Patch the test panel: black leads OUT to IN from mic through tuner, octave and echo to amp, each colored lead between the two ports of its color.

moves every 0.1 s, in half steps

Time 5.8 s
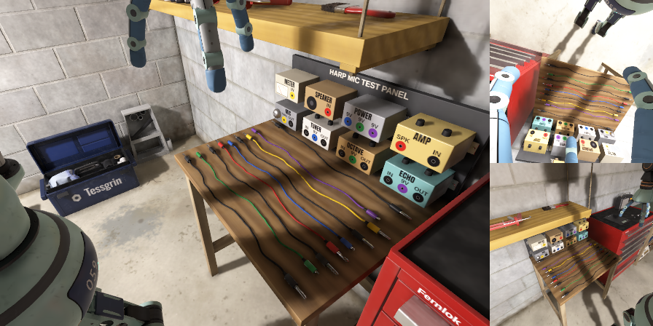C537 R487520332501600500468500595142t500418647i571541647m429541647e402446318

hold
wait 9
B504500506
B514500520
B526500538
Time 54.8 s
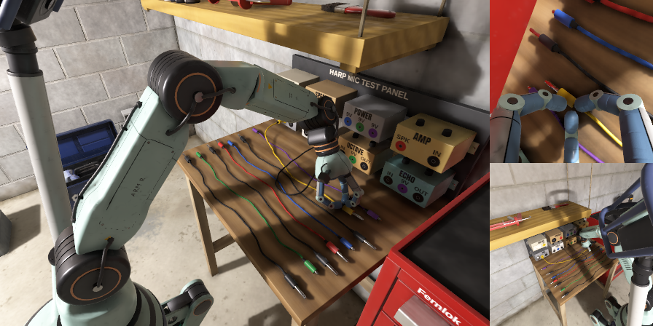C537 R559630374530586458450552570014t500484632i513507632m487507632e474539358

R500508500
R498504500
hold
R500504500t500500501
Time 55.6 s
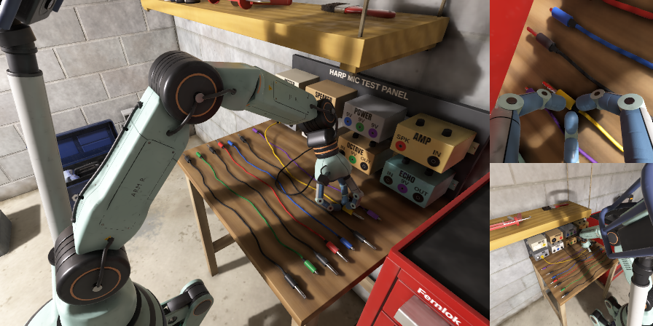C537 R559631374530586458450552570014t500483632i513507633m487507633e474540358

Ri496498500m504498500
Ri496498500m505498500
Ri499500500m504497500
Ri498499499m501499499
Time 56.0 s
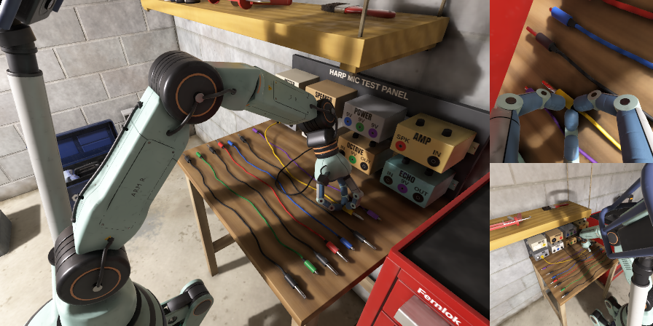C537 R558631374530586458450552570011t500483632i511506633m490506634e474540358

Rt500504499i495497496m505497496
Ri494497496
hold
R500500500t500503499
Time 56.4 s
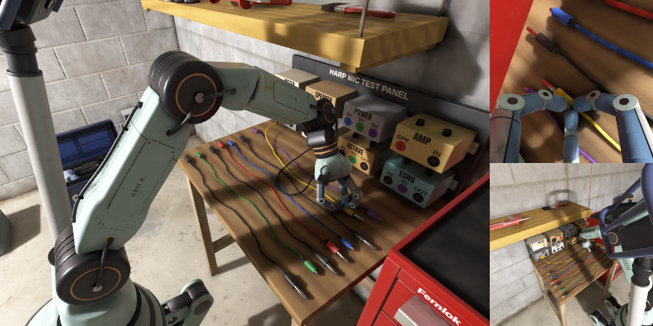C537 R558631374530586458450552570008t500485631i510505632m491505633e474540358

R500498500
R500488500m506498496
R498474500t500502500i494497496m506497496
R486462497500498500500t500503499i493497495m507497495
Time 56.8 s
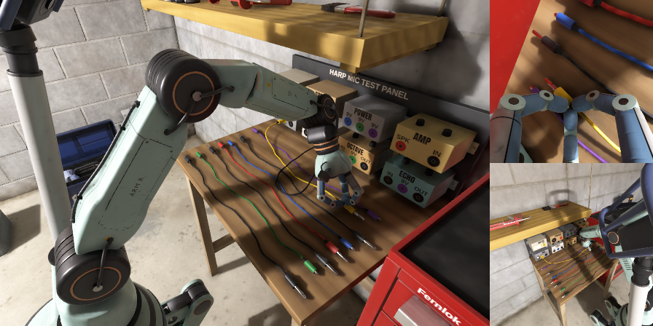C537 R558627374530586458450552570006t500487631i509504632m491504632e473539358

R470456496498496500500t500503499i492497495m508497495
R448454496498492500500
R428458494496490499500
R409462488496488501500m508497495
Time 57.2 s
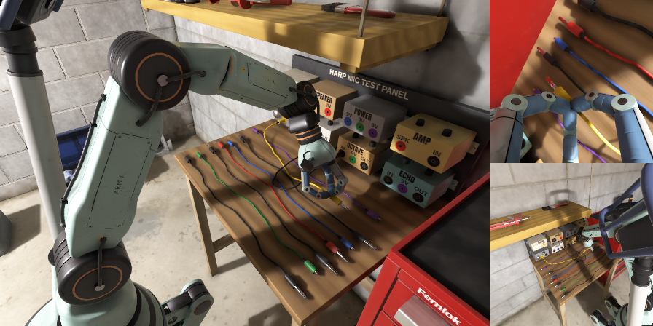C537 R545618372534584458446554565003t500490629i509503632m491503632e462530353

R396466488494484501500t500502500i491497494m509497494
R392468489494484501500i490497494m510497494
R392468489494484501500t500502500i489496493m511496493
R396470492493484503500t500502500
